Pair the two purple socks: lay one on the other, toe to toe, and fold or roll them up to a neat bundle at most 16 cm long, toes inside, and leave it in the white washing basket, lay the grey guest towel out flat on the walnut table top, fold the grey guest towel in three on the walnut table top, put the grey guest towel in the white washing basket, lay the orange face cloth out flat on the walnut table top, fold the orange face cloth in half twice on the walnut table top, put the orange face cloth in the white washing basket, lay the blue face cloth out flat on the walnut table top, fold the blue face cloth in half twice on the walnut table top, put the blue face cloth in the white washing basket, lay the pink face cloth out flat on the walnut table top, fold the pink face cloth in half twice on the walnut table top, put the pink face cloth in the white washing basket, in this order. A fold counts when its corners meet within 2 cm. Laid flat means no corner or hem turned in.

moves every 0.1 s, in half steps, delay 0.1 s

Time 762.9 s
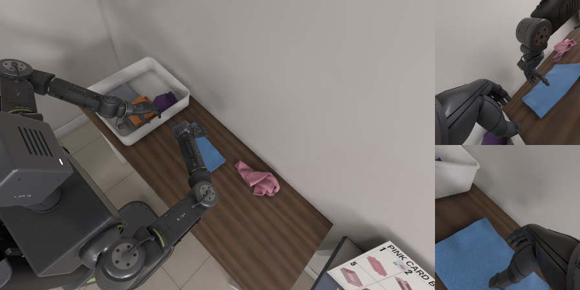C563 R503747381498600499570502572069t512498605i518580606m503580606r489580602l477579590e510691292 L453720384542590511418543463041t513488604i518434605m503434605r489433602l477431592e346663378

R495522504501500498500 L469502464512510484500
R498518499 L473502469511508486500
R500516497 L476502472510508487500
R500514497 L477502475510508487500
R500514497 L480504477508506489500
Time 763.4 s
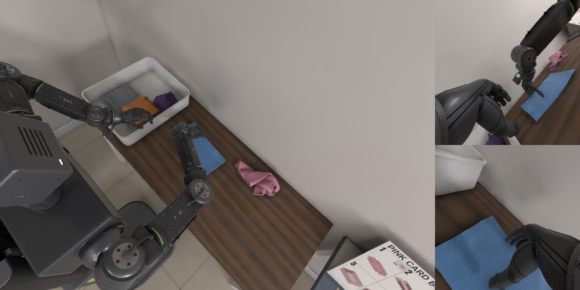C563 R503751382499600499570502572069t512498605i518580606m503580606r489580602l477579590e507693293 L448720378552584514420554472041t513488604i518434605m503434605r489433602l477431592e341660374

R500512497 L483504480506504489500
R501510496 L486504482506504492500
R501508496 L488504486505504494500
R500506497 L493502490504502495500
Rm500501500 L496502495502500497500
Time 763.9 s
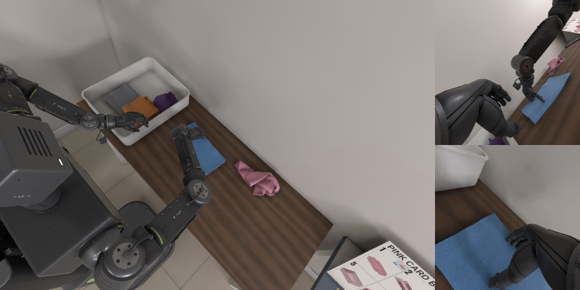C563 R503753382499600499570501572069t512498605i518580606m503580606r489580602l477579590e506694293 L444721374559579517424561478041t513488604i518434605m503434605r489433602l477431592e339660373

L500500497
Ri500501499
Rm501501499
hold
hold
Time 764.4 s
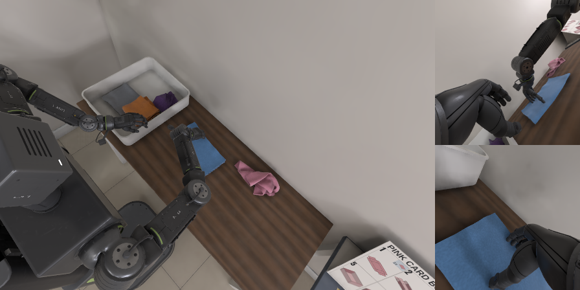C563 R503754382499600499570501572070t512498605i518581605m503580605r489580602l477579590e506694293 L444721374559579517424562478041t513488604i518434605m503434605r489433602l477431592e339660373

hold
Ri499500500m500500501
L502498497
hold
hold
Rt501501500i500500501
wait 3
